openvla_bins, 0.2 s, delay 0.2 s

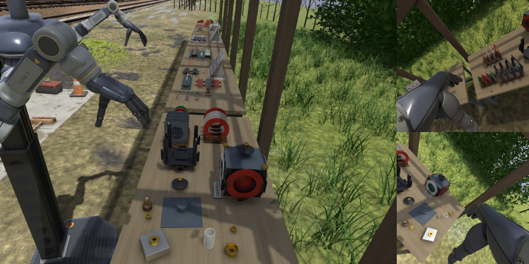R -203 -27 671, -5 87 48, 98 -6 21, 96, tips 15 -12 123, 21 106 124, 4 106 125, -13 107 122, -28 104 102. L -394 -549 1584, -5 87 48, -98 6 -21, 96, tips 15 12 123, 21 -106 124, 4 -106 125, -13 -107 122, -28 -104 102. Base. Camera 841, 5 -87 -48

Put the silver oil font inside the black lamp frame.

126 128 127 128 128 128 255 128 128 128 128 128 128 128 128 128 128 128 128 128 128 128 126 128 127 128 128 128 255 128 128 128 128 128 128 128 128 128 128 128 128 128 128 128 143 130 124
